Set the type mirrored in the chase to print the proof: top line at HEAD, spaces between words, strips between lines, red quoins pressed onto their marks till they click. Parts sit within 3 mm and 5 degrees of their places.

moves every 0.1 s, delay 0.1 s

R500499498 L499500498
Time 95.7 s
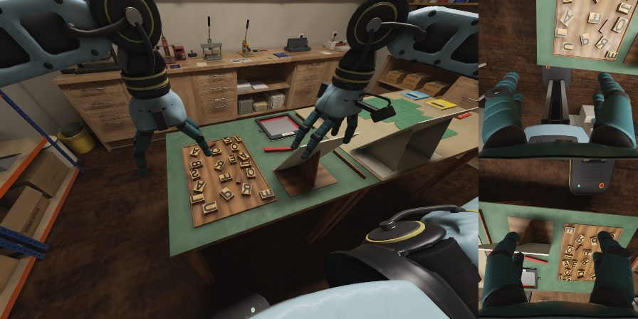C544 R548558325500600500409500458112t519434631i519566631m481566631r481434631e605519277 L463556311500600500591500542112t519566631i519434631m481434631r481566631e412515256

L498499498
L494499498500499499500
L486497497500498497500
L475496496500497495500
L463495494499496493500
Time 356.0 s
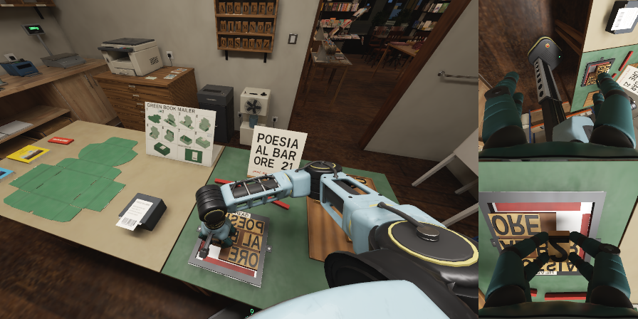C544 R481638298500600500403500526029t519479631i519524631m481523631r481478631e555585317 L379574226536592516528473592112t519566631i519434631m481434631r481566631e396552156

hold
Rt500509498
hold
hold
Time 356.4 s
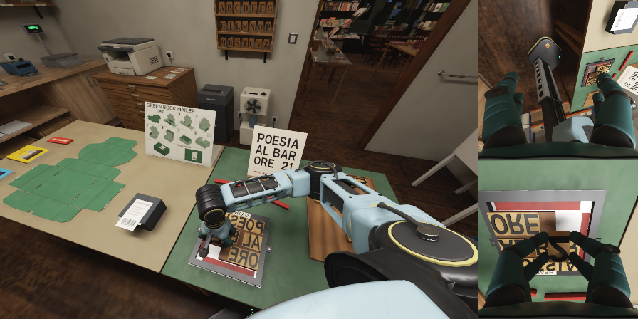C544 R481638298500600500403500526029t519479631i519524631m481523631r481478631e555585316 L379574226536592516528473592112t519566631i519434631m481434631r481566631e396552156

hold
hold
R493505496
R484511492
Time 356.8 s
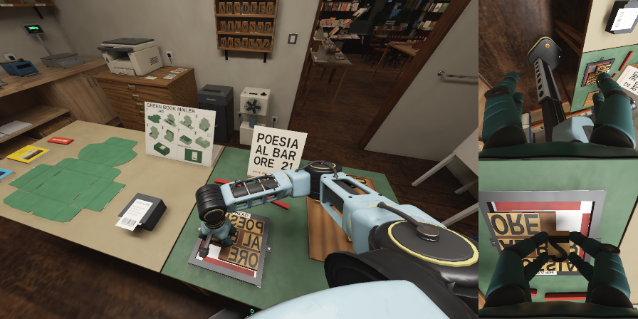C544 R481638298500600500403500526029t519479631i519524631m481523631r481478631e555585317 L379574226536592516528473592112t519566631i519434631m481434631r481566631e396552156

R475521487
R473527486
R480528489
R490525494
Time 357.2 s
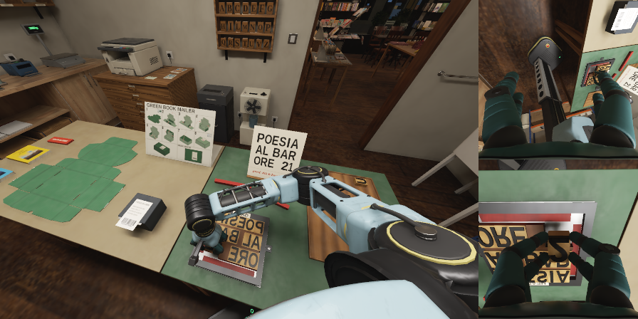C544 R473645295501600500403501526029t519479631i519524631m481523631r481478631e548588315 L379574226536592516528473592112t519566631i519434631m481434631r481566631e396552156

R498521498
R502518500
R502513503
R503509505t500507498i500488497m500488497r500511497
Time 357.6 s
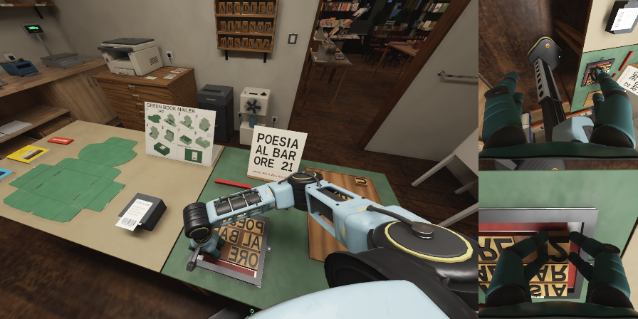C544 R471652294500600500403500526029t519479631i519524631m481523631r481478631e545591313 L379574226536592516528473592112t519566631i519434631m481434631r481566631e396552156

R502505504t500503499i500496499m500496499r500504499
Rt500499500i500501500m500501500r500499500
Rt500497500i500503500m500503500r500497500
Rt500497500
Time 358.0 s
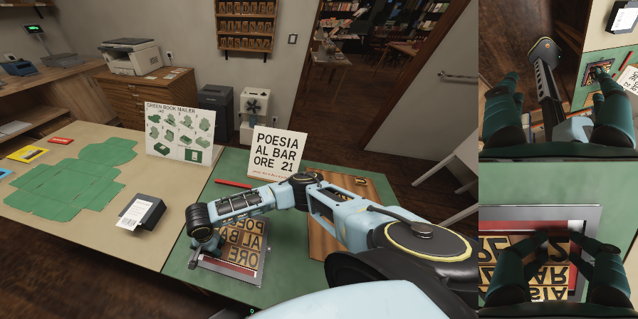C544 R471654295500600500403500526031t519477631i519525631m481525631r481477631e546592313 L379574226536592516528473592112t519566631i519434631m481434631r481566631e396552156

hold
R501500500500500498500t500496500i500502500m500502500r500497500
R499498501498500491500t500497500i500501500m500501500
R498496501496501482500t500495500i500504500m500504500r500495500
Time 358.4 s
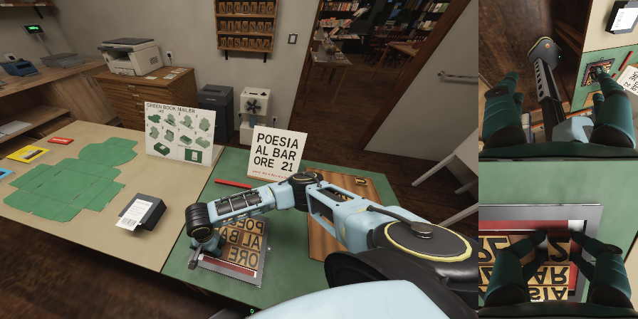C544 R471654295501600500403501526038t519473631i519527631m481527631r481474631e546592313 L379574226536592516528473592112t519566631i519434631m481434631r481566631e396552156

R497493500494501477500i500503500
R499493499494500476500
R504494498495500483500
R511497497
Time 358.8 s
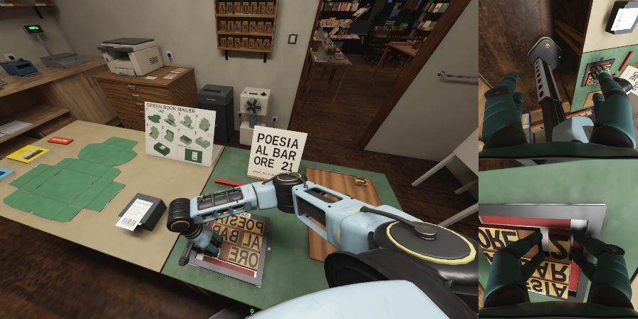C544 R471652296525596493407526526044t519470631i519530631m481530631r481470631e534591311 L379575226536592516528473592112t519566631i519434631m481434631r481566631e397552156

R516498496
R518500495
R515500496
R510500497
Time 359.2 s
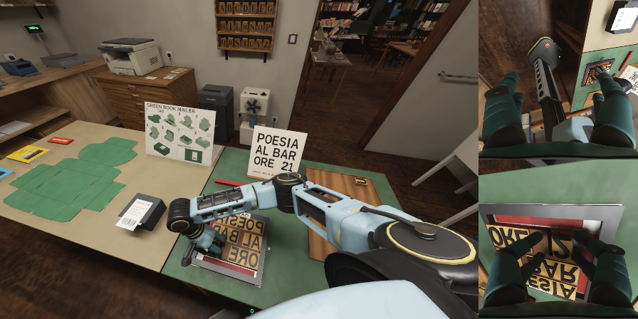C544 R476652294530595492408531525044t519469631i519530631m481530631r481470631e534591311 L379574226536592516528473592112t519566631i519434631m481434631r481566631e396552156

hold
hold
hold
hold
R500499500
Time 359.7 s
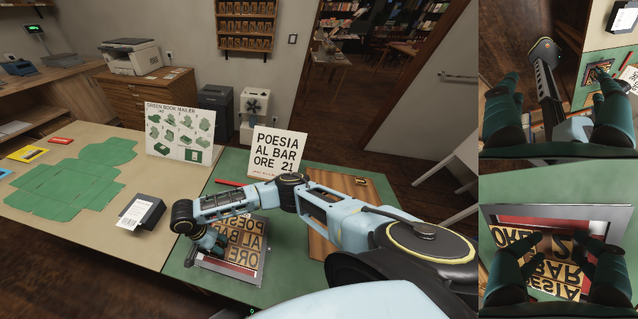C544 R477652294530595492408531525044t519469631i519530631m481530631r481470631e536591312 L379574226536592516528473592112t519566631i519434631m481434631r481566631e397552156

R497498501
R497489501502500505500
R499481501503500510500t500505500i500495500m500495500r500505500
R509479504504503512500e527491511
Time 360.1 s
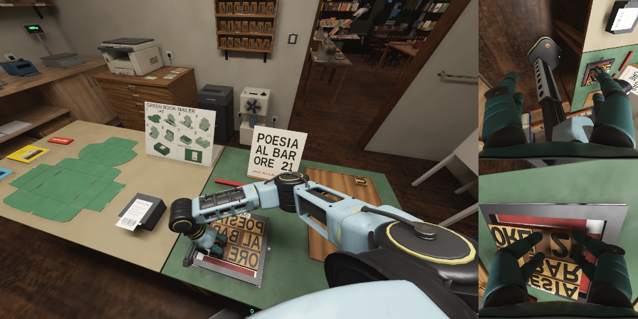C544 R476650294528596493408529526044t519470631i519530631m481530631r481470631e536591312 L379575226536592516528473592112t519566631i519434631m481434631r481566631e397552156

R521483509505508512500t500505500i500495500m500495500r500505500
R543487518506518512500i500497499r500503499
R562490526507526513500t500506498i500491498m500492498r500509498
R576493532506532513500t500502499i500496499m500497499r500503499
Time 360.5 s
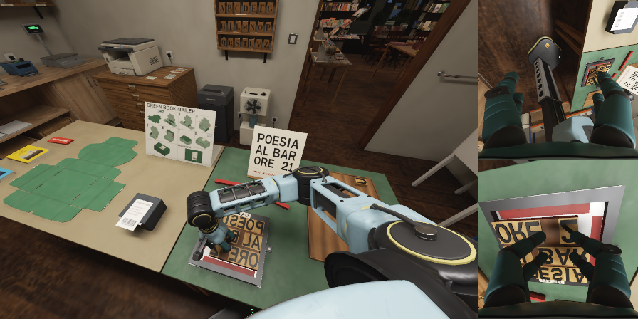C544 R484645298513599497408513538034t519475631i519525631m481525631r481475631e548588315 L379575226536592516528473592112t519566631i519434631m481434631r481566631e397552156

R582497534505534511500t500500501i500500501m500500501r500499500
R583499534503535506500t500498501i500503501m500502501r500497501
R582500535502535502500m500502501
R581500535500535500500
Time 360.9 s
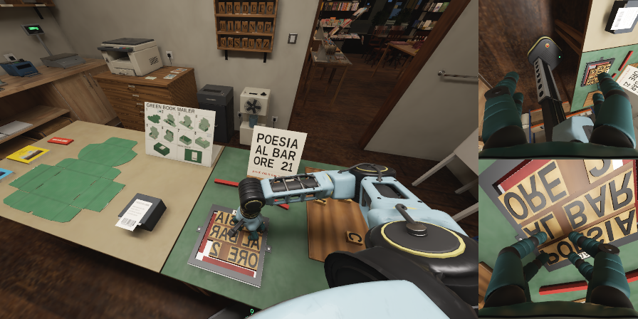C544 R509644309500600500429500570030t519476631i519523631m481523631r481477630e582581310 L379574226536592516528473592112t519566631i519434631m481434631r481566631e396552156

R581500535500535499500
R581499535500535499500
R582499535500535499500
R581499535500535500500
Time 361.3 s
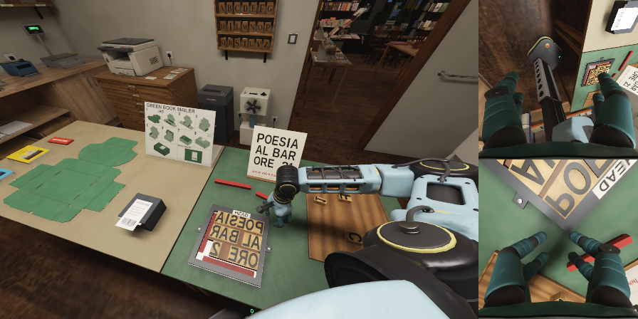C544 R536644321500600500462500593031t519476631i519524631m481524631r481476631e602565298 L379575226536592516528473592112t519566631i519434631m481434631r481566631e396552156

R581500535500535500500
R581501536501535499500
R580503536501535499500
R578505534501534499500
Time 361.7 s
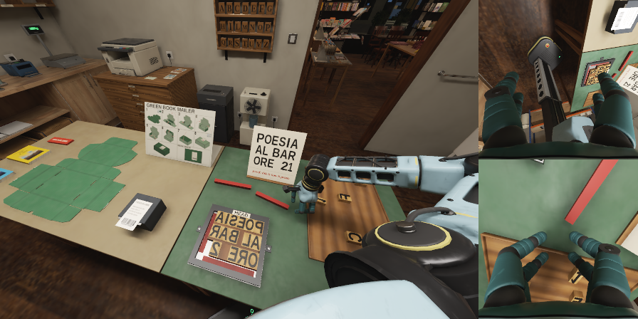C544 R562644333500600499502501600031t519476631i519524631m481524631r481476631e610552288 L379574226536592516528473592112t519566631i519434631m481434631r481566631e396552156

R572507531500532499500
R558507524500525499500
R541506517501517499500
R522503509501509500500
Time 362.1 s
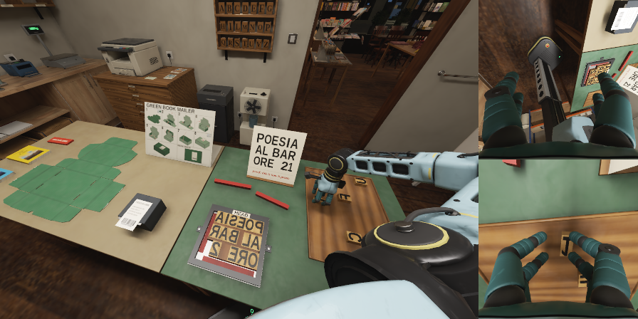C544 R585646343500600499536501593031t519476631i519524631m481524631r481476631e611548286 L379574226536592516528473592112t519566631i519434631m481434631r481566631e396552156

hold
hold
R500500499
R500500499500500499500
hold
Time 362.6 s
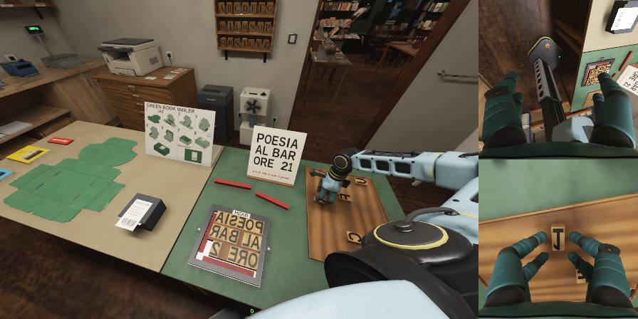C544 R589647345499600500541500591031t519476631i519524631m481524631r481476631e611548286 L379574226536592516528473592112t519566631i519434631m481434631r481566631e396552156

hold
hold
R499506500
R498513501
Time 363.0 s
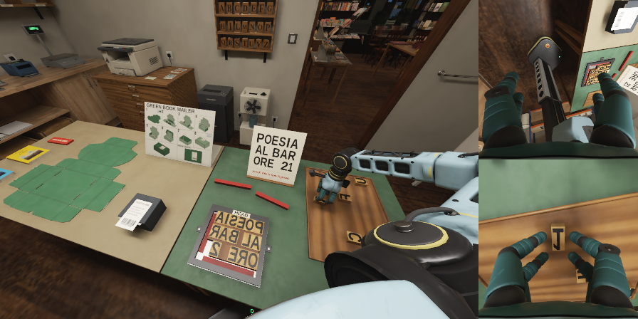C544 R589647345500600500541500591031t519476631i519524631m481524631r481476631e611549286 L379574226536592516528473592112t519566631i519434631m481434631r481566631e396552156

R498517501
R499517500t500505500i500495500m500495500r500505500
R500513499
R500509499t500505500m500495500
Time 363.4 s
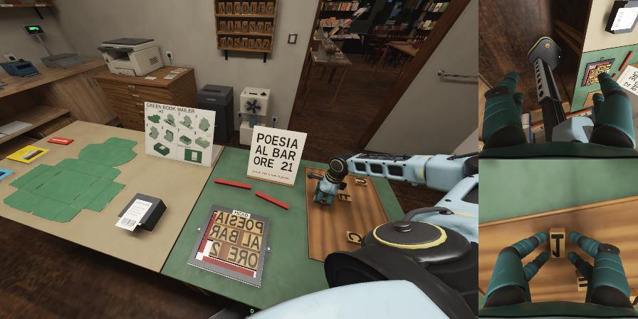C544 R588652345500600500541500591027t519478631i519522631m481522631r481478631e610551288 L379574226536592516528473592112t519566631i519434631m481434631r481566631e396552156

Rt500505500i500495500m500495500r500505500
Rt500505500i500495500m500495500
Rt500501499i500498499m500497499r500502499
Rt500504498i500492497m500492497r500507497
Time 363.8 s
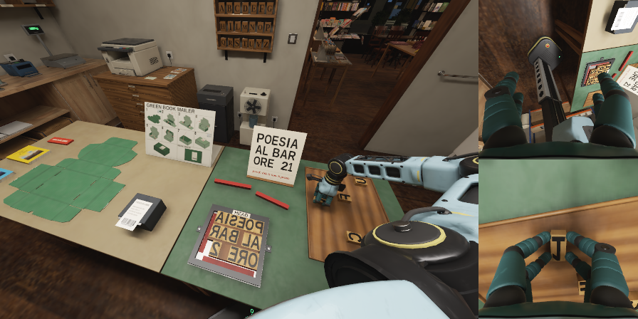C544 R588654345500600500541500591021t519482632i519519632m481518632r481481631e610553288 L379574226536592516528473592112t519566631i519434631m481434631r481566631e396552156

Rt500508497i500486495m500487495r500513495
Rt500510497i500485495m500485495r500515495
R500500499i500486495m500486495r500514495
hold
R499500499
R499500499
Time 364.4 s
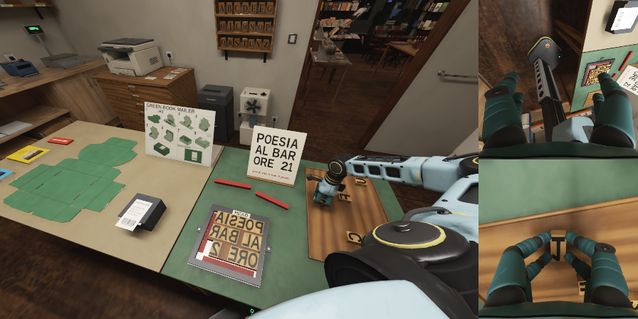C544 R588654345500600500541500591019t519483631i519518631m481517631r481482630e610553288 L379574226536592516528473592112t519566631i519434631m481434631r481566631e396552156

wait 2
R500494499
R500488499
R500479499
R499475498500499500500e505490490
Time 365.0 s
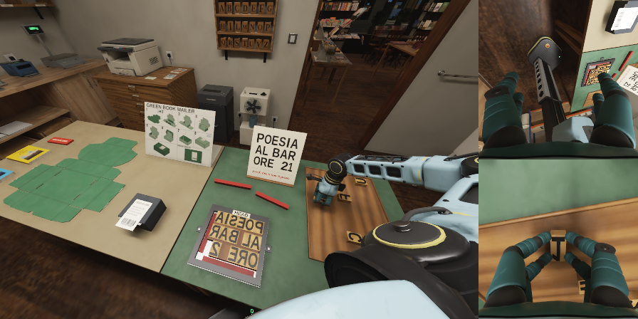C544 R588653345500600500541500591019t519483631i519518631m481517631r481482630e610552288 L379574226536592516528473592112t519566631i519434631m481434631r481566631e396552156

R492478495500496500500
R481484491500492500500
R460490484500484500500
R441493477500477500500
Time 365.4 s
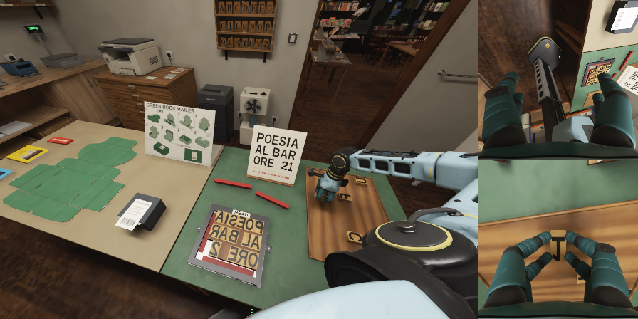C544 R585645344500600500537500593019t519483631i519518631m481517631r481482630e611548285 L379574226536592516528473592112t519566631i519434631m481434631r481566631e395552156

R428495471500472501500
R423497468499469501500
R422499468499469501500
R422500468499469500500
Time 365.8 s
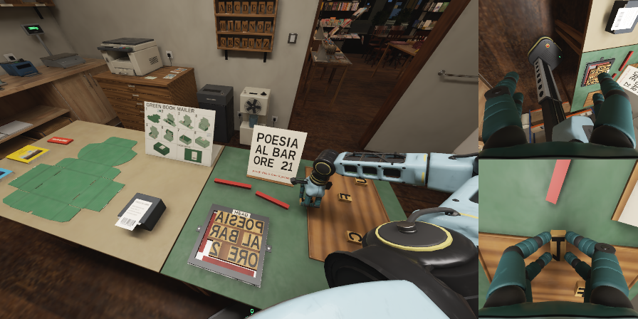C544 R564643336500600501509499600019t519483631i519518631m481517631r481482630e611551287 L379574226536592516528473592112t519566631i519434631m481434631r481566631e396552156

R422500468500469501500e477535530
R422500468500469501500
R422499468500468501500
R422499467500468500500
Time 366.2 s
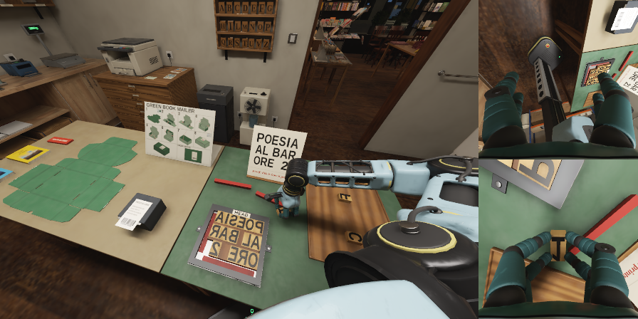C544 R538644325500600500474500596019t519483631i519518631m481517631r481482630e604562297 L379574226536592516528473592112t519566631i519434631m481434631r481566631e396552156

R422499468500469501500
R422499468500469501500e438539532
R422499468500469501500
R423499467500469501500
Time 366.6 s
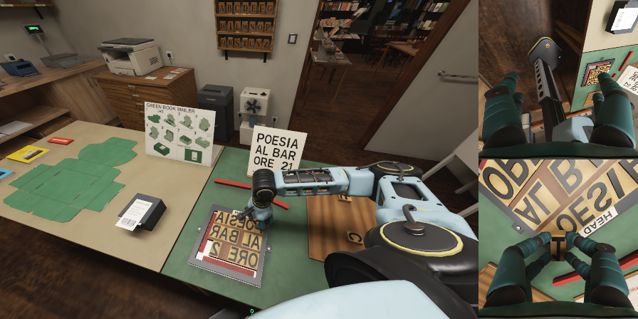C544 R512644315500600500441500581019t519483631i519518631m481517631r481482630e587577308 L379574226535592516528473592112t519566631i519434631m481434631r481566631e396552156

R423500467500469501500
R423502467500469501500
R425504469500470501500
R431505471500472501500
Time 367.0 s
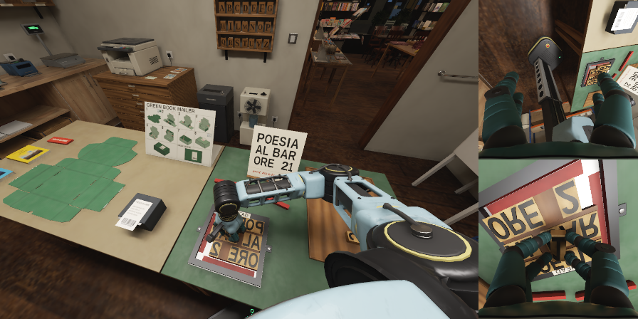C544 R486644304501600500416501555019t519483631i519518631m481517631r481482630e562586315 L379574226535592516528473592112t519566631i519434631m481434631r481566631e396552156

R446505477500478501500e442502496
R463504483500484502500
R481503491
R493502496500496502500
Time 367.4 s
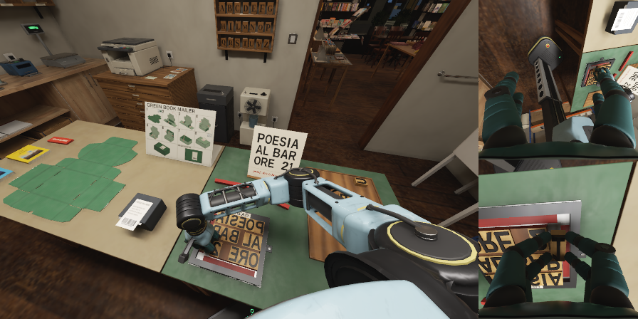C544 R467646296501600500405501530019t519483631i519518631m481517631r481482630e541589314 L379575226536592516528473592112t519566631i519434631m481434631r481566631e397552156

hold
hold
hold
hold
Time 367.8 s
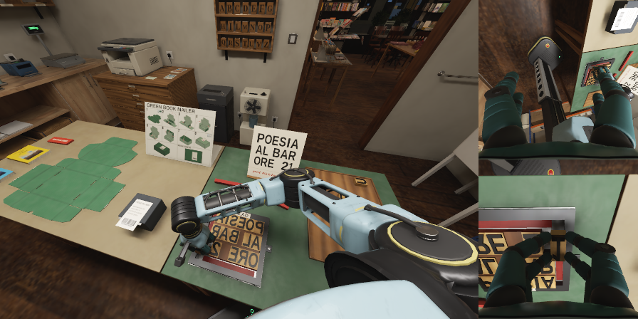C544 R464647296500600500403500526019t519483631i519518631m481517631r481482630e539589314 L379575226536592516528473592112t519566631i519434631m481434631r481566631e396552156

R501499499
hold
R502498500
hold
R502499500
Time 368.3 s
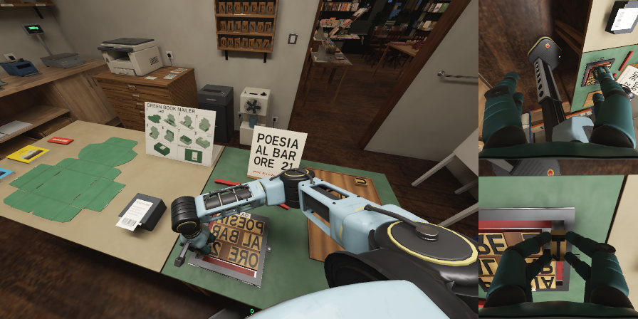C544 R464646295499600500404500526019t519483631i519518631m481517631r481482630e539589314 L379575226536592516528473592112t519566631i519434631m481434631r481566631e397552156

hold
R502500499500500499500
hold
R501501499
R501507500
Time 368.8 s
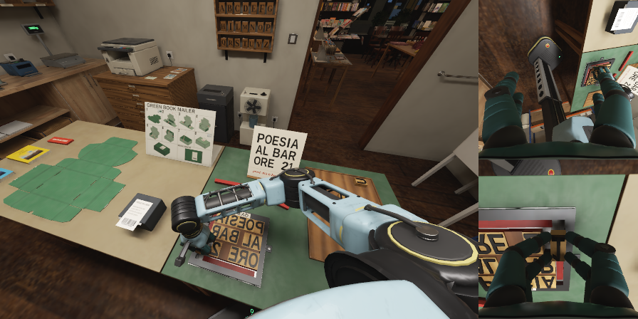C544 R464646295500600500404500526019t519483631i519518631m481517631r481482630e539589314 L379575226536592516528473592112t519566631i519434631m481434631r481566631e397552156

R502513500
R502516500
R502515500
R502511503
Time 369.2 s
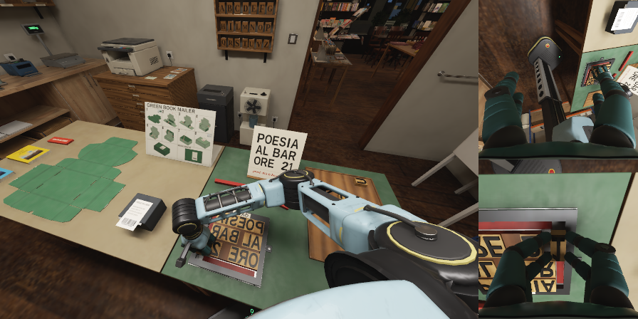C544 R465650296501600500404501526019t519483631i519518631m481517631r481482630e539590313 L379575226536592516528473592112t519566631i519434631m481434631r481566631e397552156

R503508505t500506498i500489496m500489496r500510497
Rt500502499i500496499m500496499r500503499
Rt500499500i500501500m500501500r500499500
Rt500498500i500503500m500503500r500498500
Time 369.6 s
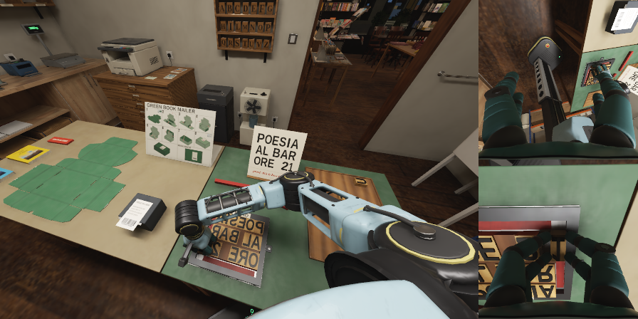C544 R465653297501600500404501526019t519482631i519518631m481517631r481482631e539591312 L379575226536592516528473592112t519566631i519434631m481434631r481566631e397552156

Ri500502500m500502500
hold
R501500500500500499500t500498500i500502500m500503500r500498500
R500498501498500491500t500497500
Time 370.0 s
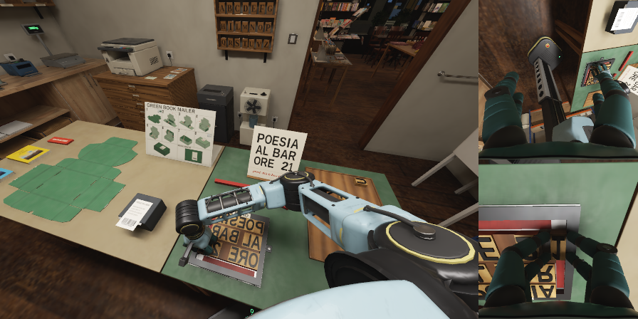C544 R465653297500600500404500526024t519480631i519520631m481520631r481480631e539591312 L379575226536592516528473592112t519566631i519434631m481434631r481566631e397552156

R498496501495500482500t500495500i500504500m500505500r500496500
R498494501494500476500i500504500m500505500r500496500
R499494499494500476500m500505500
R505495498496500483500m500504500
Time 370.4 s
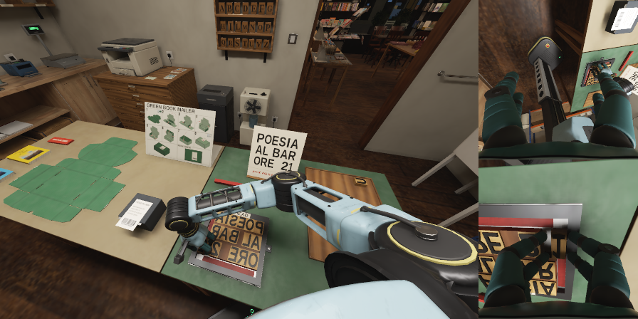C544 R464652297516599496405516526031t519476631i519523631m481523631r481476631e531590311 L379575226535592516528473592112t519566631i519434631m481434631r481566631e396552156

R510497496497500491500m500503500
R515499496499500494500m500501500
R515501496499500495500m500499500
R512501497499500495500
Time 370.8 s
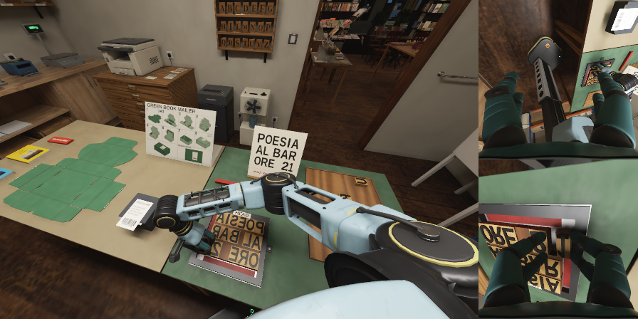C544 R467651296531595491409532525034t519475631i519525631m481527631r481475631e526589309 L380575226536592516528473592112t519566631i519434631m481434631r481566631e397552156

R508501498499500496500
R504501499499500497500
R503500499
hold
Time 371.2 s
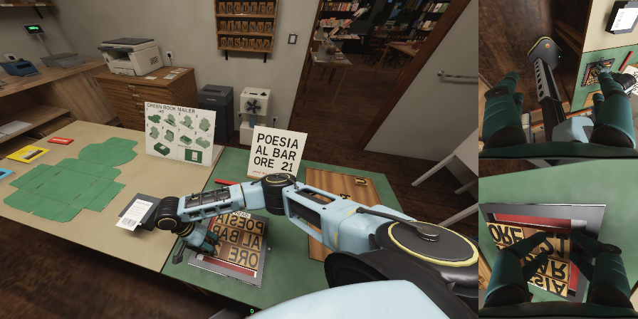C544 R470652296536593490410537525034t519475631i519525631m481526631r481475631e526589309 L379575226536592516528473592112t519566631i519434631m481434631r481566631e397552156

hold
hold
hold
R499500500m500499500
R497498501500500501500i500499500
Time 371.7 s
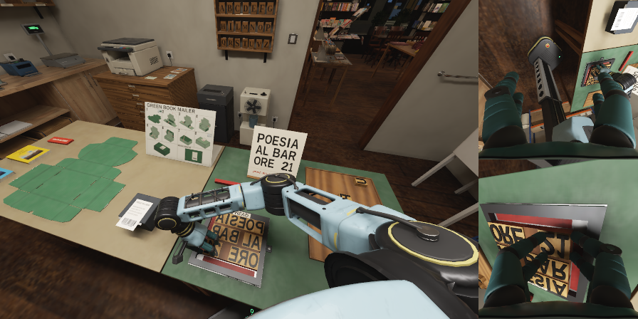C544 R470652296537593490411538524035t519475631i519526631m481526631r481475631e526589309 L379575226536592516528473592112t519566631i519434631m481434631r481566631e397552156

R496489501502500506500
R499480502503499512500t500503500i500496500m500496500r500503500
R508479506503496515500i500495499m500495499r500505499
R520483513501490516500i500497500m500497500r500503500
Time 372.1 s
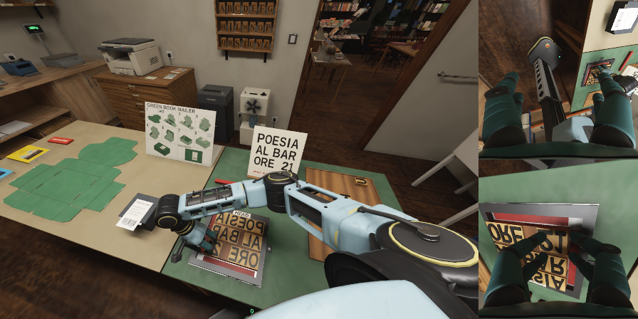C544 R469648296529595493408530525031t519476631i519524631m481524631r481476631e527589310 L379575226536592516528473592112t519566631i519434631m481434631r481566631e397552156

R540488527500480517500t500503499i500495499m500495499r500505499
R558490540500470519500t500499500i500501500m500501500r500499500e588479520
R570492549500463517500t500500501i500501501m500501501r500499501
R575495553500460514500t500499501i500502501m500502501
